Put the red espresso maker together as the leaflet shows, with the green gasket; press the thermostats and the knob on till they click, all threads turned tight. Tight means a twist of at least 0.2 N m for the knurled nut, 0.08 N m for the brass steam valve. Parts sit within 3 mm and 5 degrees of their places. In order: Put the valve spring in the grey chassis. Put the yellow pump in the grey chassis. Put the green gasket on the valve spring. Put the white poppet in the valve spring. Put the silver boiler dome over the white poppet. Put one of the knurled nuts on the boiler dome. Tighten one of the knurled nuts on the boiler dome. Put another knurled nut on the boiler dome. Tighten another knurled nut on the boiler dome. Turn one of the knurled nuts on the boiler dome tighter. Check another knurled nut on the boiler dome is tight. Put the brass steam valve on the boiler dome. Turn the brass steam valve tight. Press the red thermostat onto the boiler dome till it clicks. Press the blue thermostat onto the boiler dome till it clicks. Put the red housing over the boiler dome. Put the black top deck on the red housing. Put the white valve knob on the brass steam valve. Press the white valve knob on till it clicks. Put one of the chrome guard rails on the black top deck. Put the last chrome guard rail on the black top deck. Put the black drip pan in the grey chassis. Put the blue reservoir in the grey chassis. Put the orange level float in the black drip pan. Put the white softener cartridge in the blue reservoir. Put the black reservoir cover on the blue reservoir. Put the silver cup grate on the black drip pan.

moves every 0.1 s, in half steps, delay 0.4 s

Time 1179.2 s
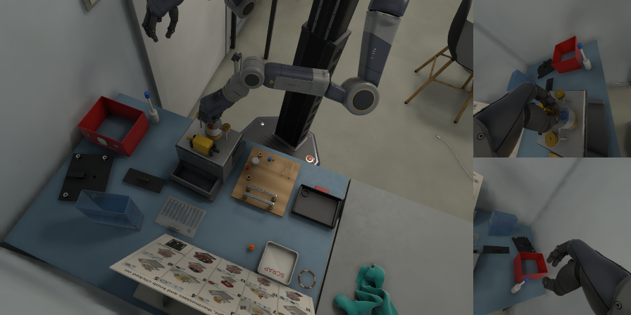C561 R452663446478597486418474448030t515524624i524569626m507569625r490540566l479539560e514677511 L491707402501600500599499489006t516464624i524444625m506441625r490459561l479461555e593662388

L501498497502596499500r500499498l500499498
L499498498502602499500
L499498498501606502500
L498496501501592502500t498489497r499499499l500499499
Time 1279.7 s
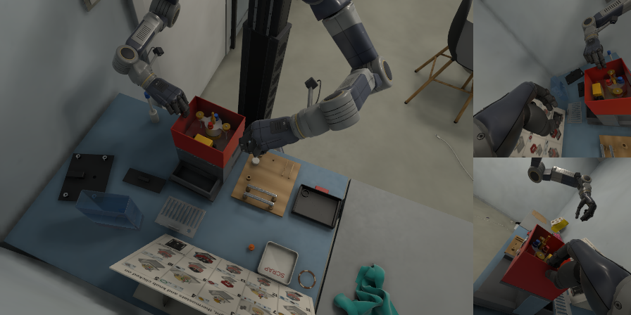C561 R467707407536591478576458450000t515539624i525552626m506553626r490543555l478542551e446682502 L520670353474597499597526503020t515470624i523436625m506436626r490460566l479461559e603659405

Rt500495501i499509500m500507500r500498506l501498505
Ri499505500m500504500r500498504l501497505
Rr500498506l501498506
Rr500499505l500500503
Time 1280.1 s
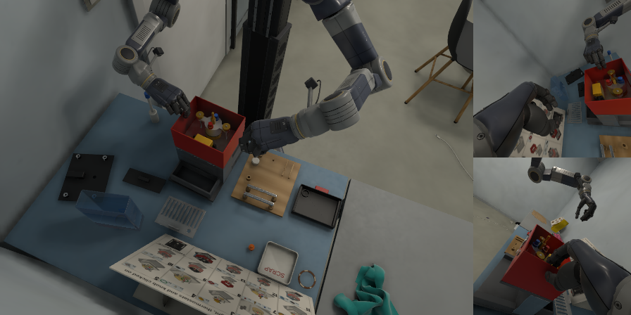C561 R467707407537590478575457450007t515535623i525556625m506557625r490543556l478542551e446682502 L520670353474597500597526503020t515470624i523436625m506436626r490460566l479461559e603659405

Rr500499505l500500503
R502498503r500500502
R502488503r500500501
R501476502r500500501l501500501
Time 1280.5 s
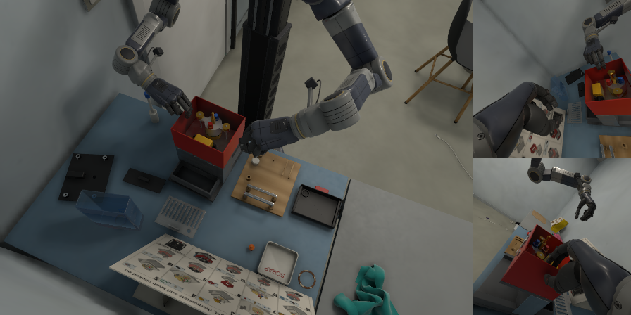C561 R467707407537590478575457450017t515531624i524563625m506563625r490540563l479539557e446682502 L520670353474597499597526503020t515470624i523436625m506436626r490460566l479461559e603659405

R499468503
R499464503
R499468503
R499476503
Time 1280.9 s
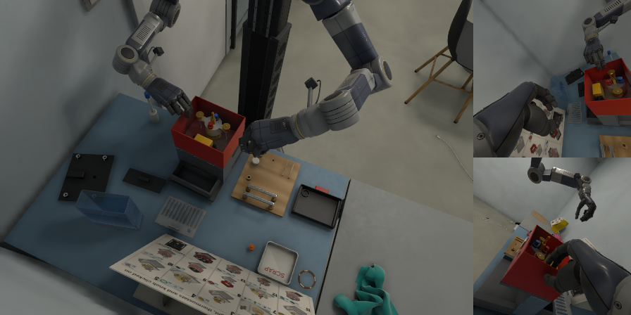C561 R467706407537590478575457450017t515531624i524563625m506563625r490540565l478539559e445682501 L520670353474597499597526503020t515470624i523436625m506436626r490460566l479461559e603659405

hold
hold
R501496502t500499500i500501500m500501500
R495484498500508500500t500490500i500510500m500510500
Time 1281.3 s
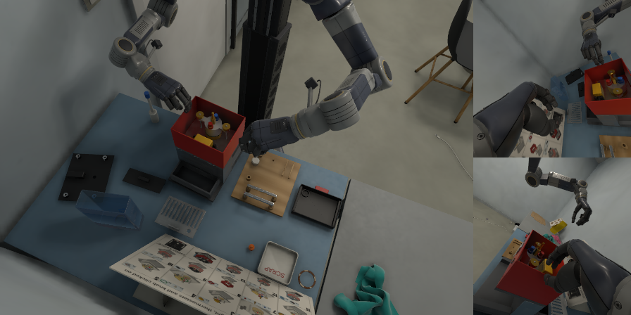C561 R467699407537590478575457450017t515531624i524563625m506563625r490540566l479539559e443681501 L520670353474597499597526503020t515470624i523436625m506436626r490460566l479461559e603659405

R485474495501516502500t500482500i500518500m500518500
R475470489502526503500t500476500i500524500m500524500
R466468485502532503500t500481500i500519500m500518500
R465468483502534503500
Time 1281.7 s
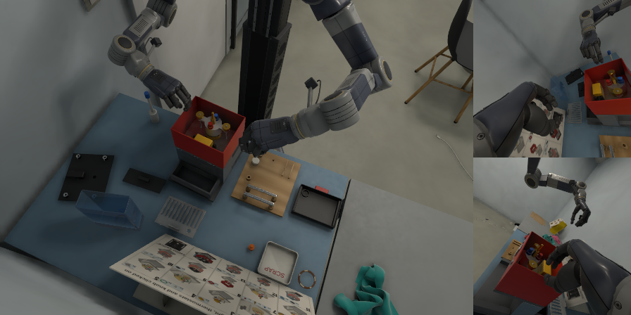C561 R467697407537590478575457450018t515530624i524563625m506564625r490540566l479539559e443681501 L520670353474597499597526503020t515470624i523436625m506436626r490460566l479461559e603659405

R465470483502534503500m500504500e495498503
R464470481504534502500
R464470481504536502500
R466470480505536504500
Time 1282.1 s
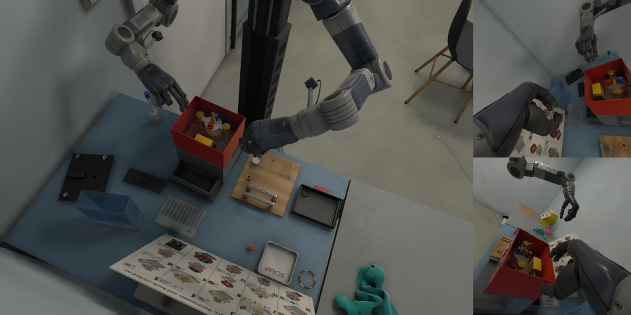C561 R461691403529592472564460434067t515506625i524588625m506588625r490540566l479539559e444682502 L520670353474597499597526503020t515470624i523436625m506436626r490460566l479461559e603659405

R466470480504534502500
R464470481504534502500
R464470481504534502500
R466472480504534502500
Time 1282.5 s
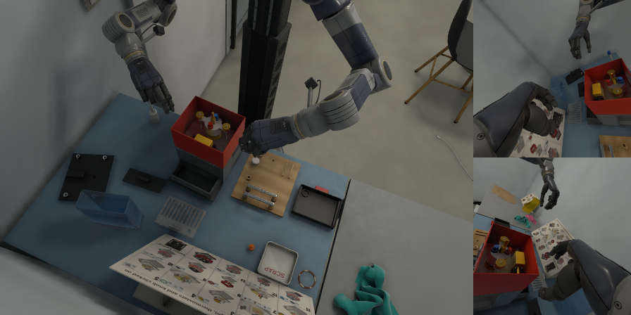C561 R452684398519593469544464418072t515503624i524590625m506590625r490540566l479539559e442681501 L520670353474597499597526503020t515470624i523436625m506436626r490460566l479461559e603659405

R464470481504534502500
R464470481504534500500
R466470480504536500500
R465470479505536502500
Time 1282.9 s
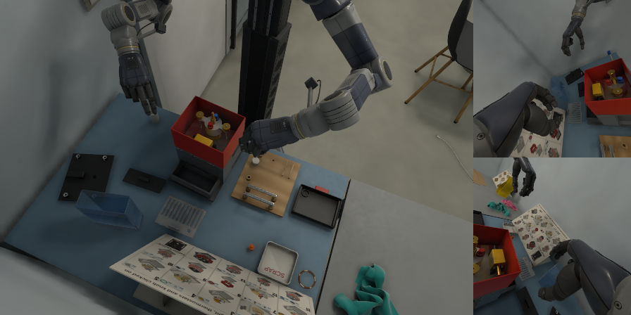C561 R444678393509595469522467408072t515503624i524590625m506590625r490540566l479539559e437679497 L520670353474597499597526503020t515470624i523436625m506436626r490460566l479461559e603659405

R466470480504532500500
R471476485503526501500
R481484490503520501500
R491490496500510500500e487488489
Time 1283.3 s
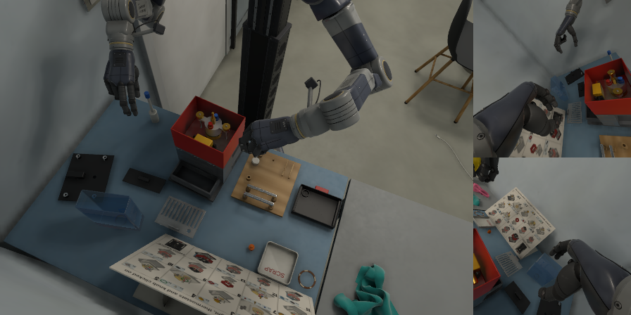C561 R435671388499596472494472404072t515503624i524590625m506590625r490540566l479539559e431675490 L520670353474597499597526503020t515470624i523436625m506436626r490460566l479461559e603659405

R497496502
R498500505500500500500
hold
B501500499
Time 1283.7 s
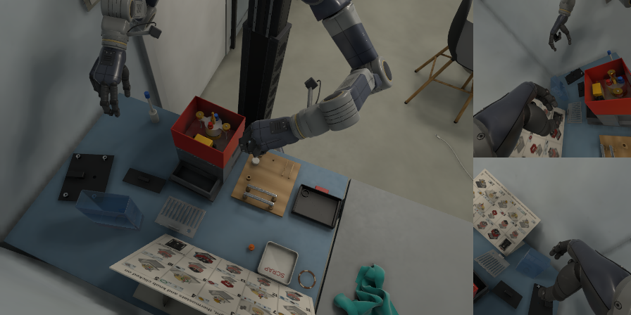C561 R430667385496596474479474406072t515503624i524590625m506590625r490540566l479539559e427671485 L520670353474597499597526503020t515470624i523436625m506436626r490460566l479461559e603659405

R501498502 B506502489
B514504472
B522505455
B527506448
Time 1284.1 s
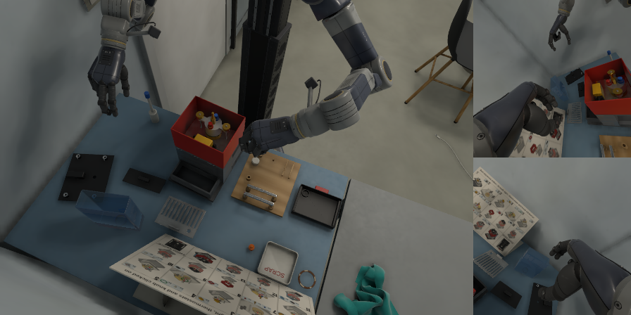C561 R430667385496596474479474406072t515503624i524590625m506590625r490540566l479539559e426671485 L520670353474597499597526503020t515470624i523436625m506436626r490460566l479461559e603659405

B526506450
B520505460
B511503478
hold
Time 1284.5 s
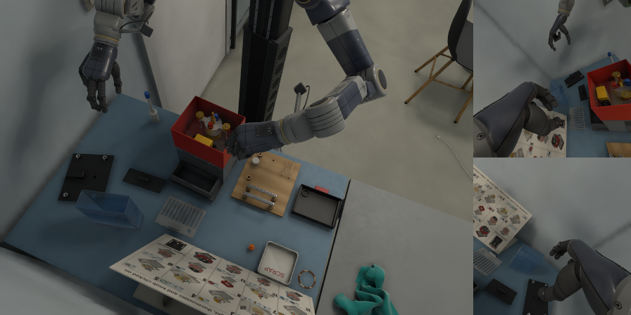C561 R415667389492596475468474409072t515503624i524590625m506590625r490540566l479539559e424671488 L501670346474597503596526492020t515470624i523436625m506436626r490460566l479461559e589659387

hold
hold
hold
hold
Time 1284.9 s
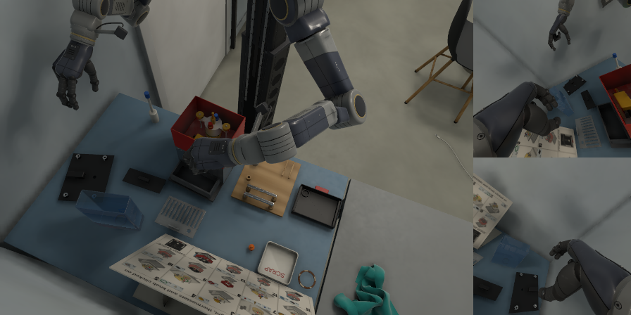C561 R405667391491597476461474412072t515503624i524590625m506590625r490540566l479539559e423671491 L487671342475597505595526484020t515470624i523436625m506436626r490460566l479461559e580659377

hold
R499500503
hold
hold
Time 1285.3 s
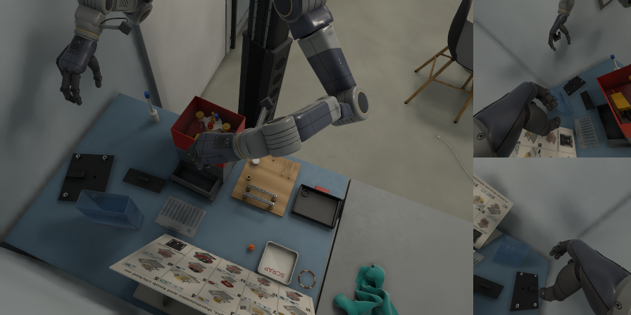C561 R407667392490596475461474412072t515503624i524590625m506590625r490540566l479539559e423671490 L489670343474597504595526484020t515470624i523436625m506436626r490460566l479461559e580659377

hold
R498502501 L498502501
R497512499e499510498 L497510499e498510497
R501522502e499522498 L499522503e499522498
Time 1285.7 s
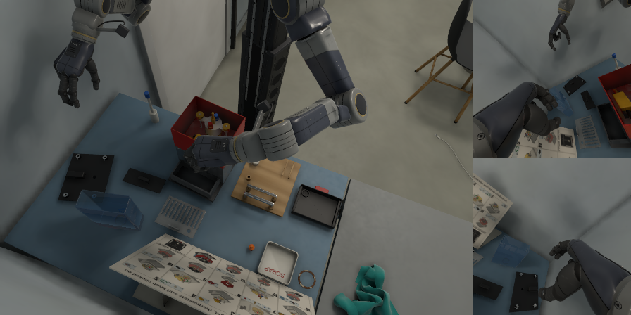C561 R406667392491596475461474412072t515503624i524590625m506590625r490540566l479539559e423671491 L488670343474597505595526484020t515470624i523436625m506436626r490460566l479461559e580659377

R502530503e497532499 L502530503e499532498
R502536503e500538500 L502536503e499538498
R502546503e503544501 L502546503e498544501
R499550503e505546502 L501552502e498546504
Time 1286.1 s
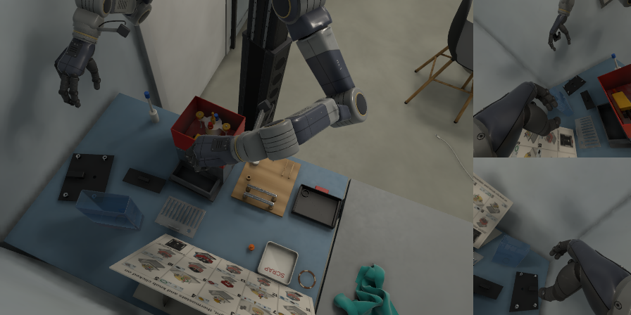C561 R406669392491597476461474412072t515503624i524590625m506590625r490540566l479539559e423674490 L488672343474597505595526484020t515470624i523436625m506436626r490460566l479461559e580662377

R499546503e503542501 L501544502e498542501
R501540502e500540500 L499538503e499540498
R501538502e499540498 L499538503e498540497
R502538503e499540498 L499540503e499540498
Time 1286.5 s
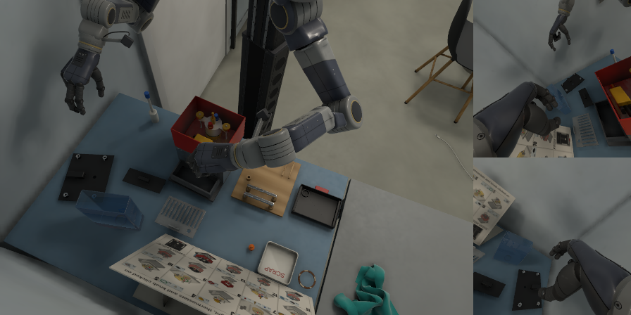C561 R406680392491597476461474412072t515503624i524590625m506590625r490540566l479539559e424683491 L488684343474597505595526484020t515470624i523436625m506436626r490460566l479461559e580672378

R502538503e497538499 L501536502e499538498
R499538503e499538498 L502538503e499538498
R499536503e499538498 L502536503e499538498
R501538502e499538498 L501538502e499540498
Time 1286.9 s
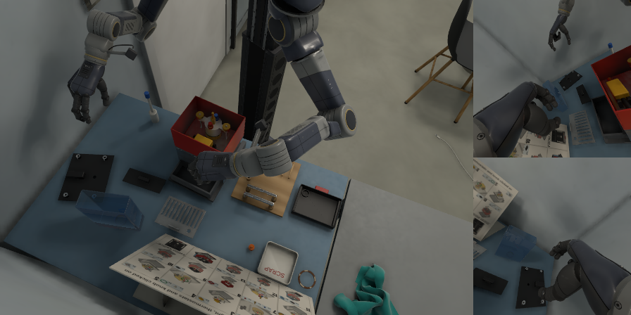C561 R406688392491596475461474412072t515503624i524590625m506590625r490540566l479539559e424693491 L488692343474597505595526484020t515470624i523436625m506436626r490460566l479461559e580681378

R501540502e500540500 L499540503e499540498
R501538502e497538499 L499536503e498538497
R502536503e497538499 L501534502e498538497
R500538504e499540498 L501538502e499540498
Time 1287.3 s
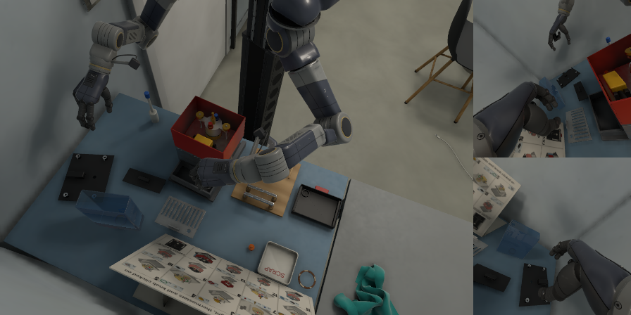C561 R406698392491596475461474412072t515503624i524590625m506590625r490540566l479539559e424701491 L488702343474597505595526484020t515470624i523436625m506436626r490460566l479461559e580689378

R499540503e499540498 L502540503e499540498
R501540502e499540498 L500540504e499540498
R501540502e499540498 L499540503e499540498
R501538502e497540499 L501538502e498540497
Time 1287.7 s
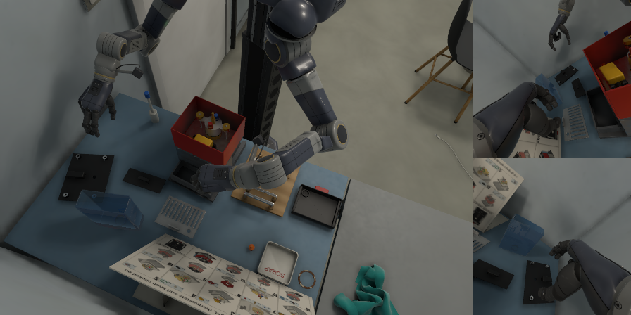C561 R406706392491596475461474412072t515503624i524590625m506590625r490540566l479539559e424710491 L488709343474597505595526484020t515470624i523436625m506436626r490460566l479461559e580698378

R501532502e494536497 L501532502e499536494
R501522502e491528496 L501522502e501528493
R499510503e494516497 L501510502e500516496
hold
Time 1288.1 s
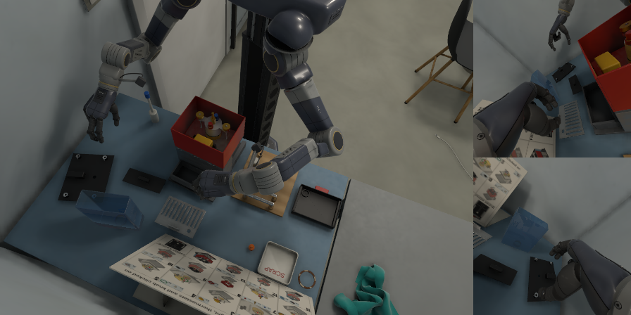C561 R406715392491596475461474412072t515503624i524590625m506590625r490540566l479539559e424719491 L488719343474597505595526484020t515470624i523436625m506436626r490460566l479461559e580708378

L500500504
hold
hold
hold
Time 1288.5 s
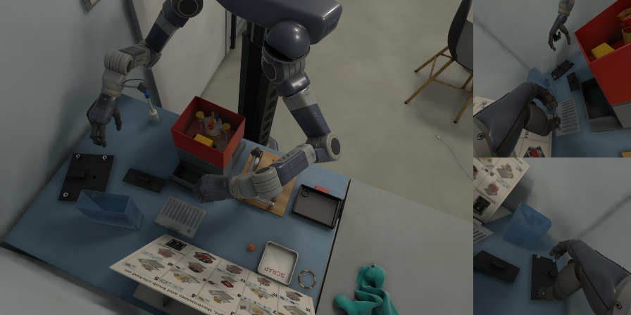C561 R406719392491596475461474412072t515503624i524590625m506590625r490540566l479539559e422723490 L488723343474597505595526484020t515470624i523436625m506436626r490460566l479461559e580712377

Re493496504
Re480484514
Re470474520
Re465470520
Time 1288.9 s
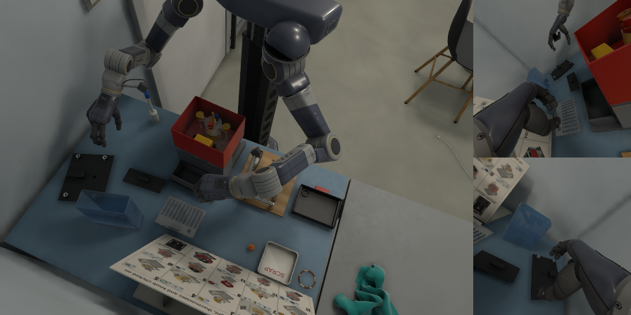C561 R406719392491596475461474412072t515503624i524590625m506590625r490540566l479539559e422723490 L488723343474597505595526484020t515470624i523436625m506436626r490460566l479461559e580712377

Re476478514
hold
hold
hold
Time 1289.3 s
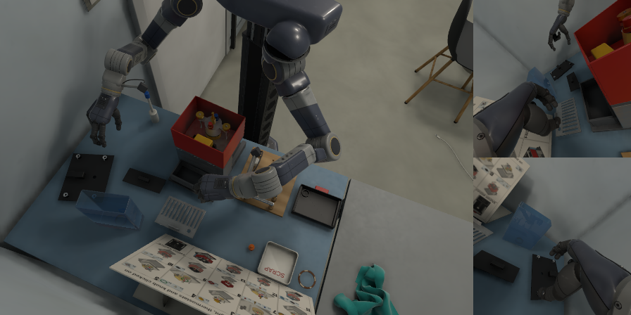C561 R406719392490596476461474412072t515503624i524590625m506590625r490540566l479539559e417719494 L488723343474597505595526484020t515470624i523436625m506436626r490460566l479461559e580712377

R487494498500510500500
R470490492502520499500
R457488485503526498500
R449486483503532498500
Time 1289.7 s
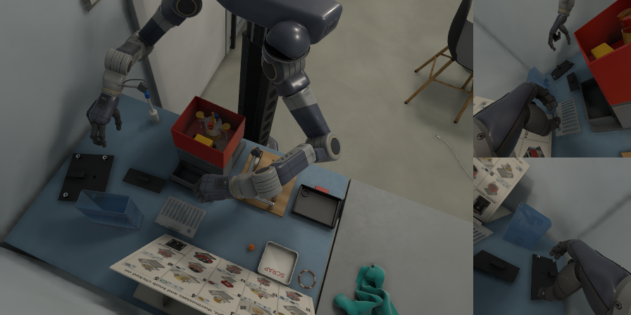C561 R406719392491596475461474412072t515503624i524590625m506590625r490540566l479539559e416717495 L488723343474597505595526484020t515470624i523436625m506436626r490460566l479461559e580712377

R447484484503534498500
R445484485503534498500e476466458
R445484485503534498500
R446484482503532498500
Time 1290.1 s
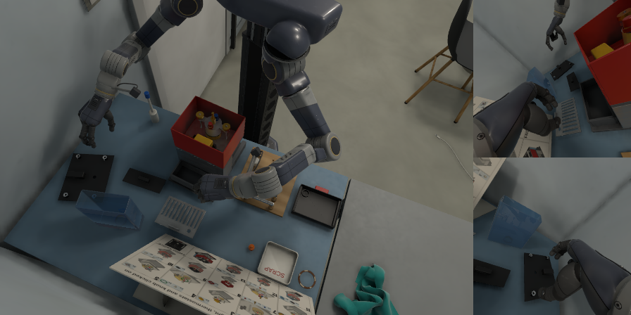C561 R395717388487597481441477422072t515503624i524590625m506590625r490540566l479539559e412714488 L488723343474597505595526484020t515470624i523436625m506436626r490460566l479461559e580712377

R446484482502532496500
R445484485502534496500
R445486485503534498500
R447492484502534496500
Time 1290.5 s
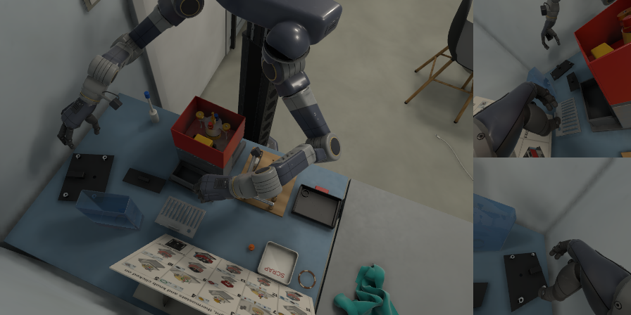C561 R383713384486598487423481439072t515503624i524590625m506590625r490540566l479539559e408706478 L488723343474597505595526484020t515470624i523436625m506436626r490460566l479461559e580712377

R453510485502534496500
R458530487501532497500
R468544493501532497500e510488469
R479552496501534497500
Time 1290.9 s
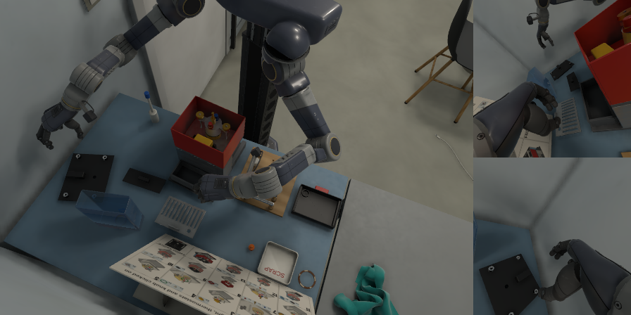C561 R372711381487599493410485458072t515503624i524590625m506590625r490540566l479539559e407698467 L488723343474597505595526484020t515470624i523436625m506436626r490460566l479461559e580712377

R486556496501534497500
R492558498500532496500
R494564501500528496500
R497572502501522497500
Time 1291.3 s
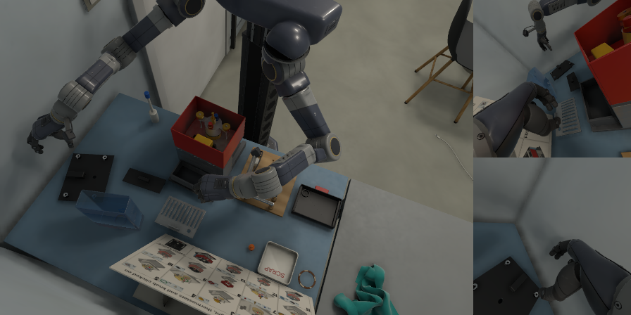C561 R364722378489599498402489486072t515503624i524590625m506590625r490540566l479539559e409696460 L488723343474597505595526484020t515470624i523436625m506436626r490460566l479461559e580712377

R499578503500512500500
R501574502
R499554503
R501530502
